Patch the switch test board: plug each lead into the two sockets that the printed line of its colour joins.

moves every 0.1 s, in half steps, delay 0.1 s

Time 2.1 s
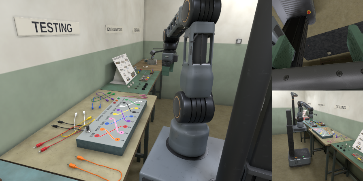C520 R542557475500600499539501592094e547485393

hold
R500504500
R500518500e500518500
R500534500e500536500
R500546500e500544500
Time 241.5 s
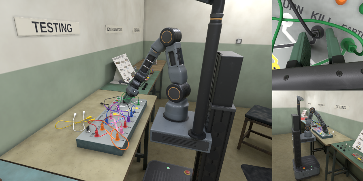C520 R481618518451586486473500596029e546507492

R510448501
R513422505504498500500
R509408509508492497500
R499422512513484495500
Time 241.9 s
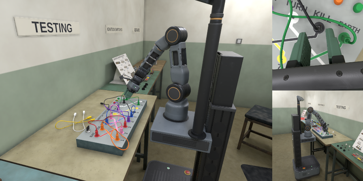C520 R483605518451586487472499596029e557505483

R486448516519476494500
R474472517521472494500
R473486513521472494500
R473494513523472493500
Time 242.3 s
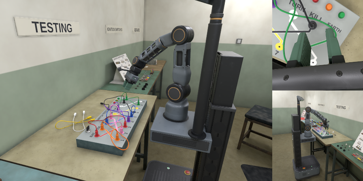C520 R479595521457590491455487588029e558505482

R471496513523472493500
R471500515521472494500
R473500513522472496500
R473500513524472495500
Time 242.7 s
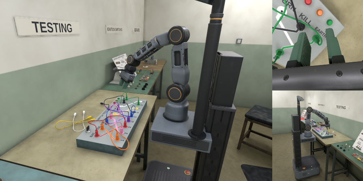C520 R473595524463593498436476573029e553505485

R471498513523472493500
R471500513523472493500
R471500511523472493500
R471498511523472493500
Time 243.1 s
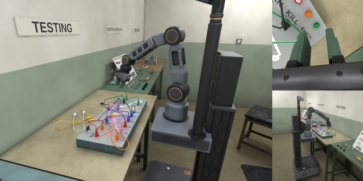C520 R468594527466594506423469555029e549506487

R471498511521472494500
R473498511522472496500
R471500511522474496500
R471500509523474493500
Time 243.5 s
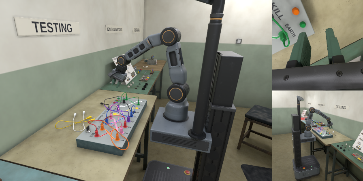C520 R461594529468594515412465531029e544507488

R471500509523472493500
R471498509523472493500
R471500509521472494500
R471504509521472494500
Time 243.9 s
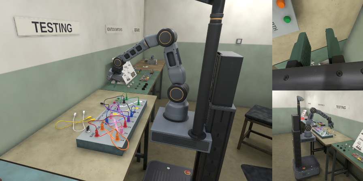C520 R454594532469591526406467502029e538509489

R471508507524472495500
R471510507524472495500
R471514507521472494500
R471518507521472494500
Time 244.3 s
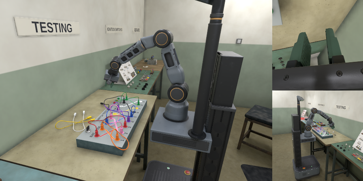C520 R447596533466588534407473476029e533511490

R470524505523472493500
R470528505524472495500
R471534507524472495500
R473546507521474494500
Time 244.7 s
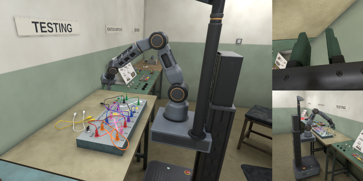C520 R441602535462583541414483452029e526514492

R472562505521474494500
R476572505520476496500
R480576502516480496500
R486566502510486497500
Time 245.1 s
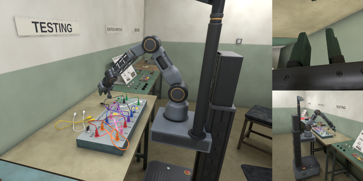C520 R435616536457578545424496435029e516521494

R490550501508492499500
R496530500504496500500
hold
hold
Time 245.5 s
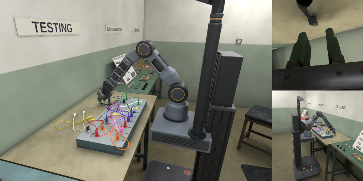C520 R434626536456577546427500431029e511525495

hold
hold
R500510502502502500500
R502522504
R502528502
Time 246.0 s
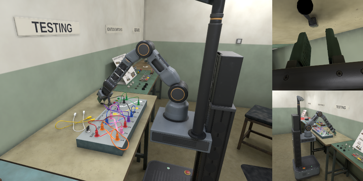C520 R434627536456576547427500432029e510526496

R502524500
R500516500
hold
hold
